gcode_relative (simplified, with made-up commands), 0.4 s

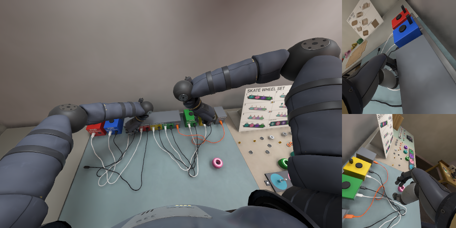R 439 -200 233, 5 -2 -100, -23 -97 0, 25, tips 15 27 125, 24 67 125, 6 67 125, -10 41 66, -22 40 59. L 539 174 48, -2 0 -100, 20 -98 -1, 8, tips 14 -37 123, 24 -61 125, 6 -60 125, -10 -42 59, -22 -41 53. Base. Head -7 50. Camera 126 -10 681, 64 -8 -76, -12 -99 0

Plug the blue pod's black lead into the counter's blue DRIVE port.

T1 G91 G1 X0.0 Y0.0 Z0.0 A0.0 B0.0 C0.0 S25.4
T2 G91 G1 X-15.2 Y0.0 Z24.9 A0.0 B0.0 C0.0 S26.5
T2 M100 (thumb) -0.1 6.0 1.2
T2 M100 (index) 0.5 -4.3 0.2
T2 M100 (middle) 0.4 -4.1 0.6
T2 M100 (ring) 0.1 1.8 4.4
T2 M100 (little) 0.1 0.5 2.5
